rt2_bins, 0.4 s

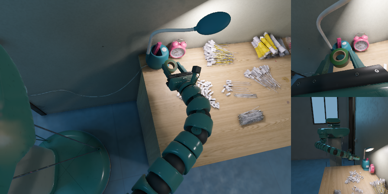R 602 343 159, -22 91 -35, 98 18 -12, 58. Camera 378 -54 842, 13 36 -92, 99 -11 10

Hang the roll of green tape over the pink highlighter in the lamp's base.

0 127 135 129 128 128 127 132
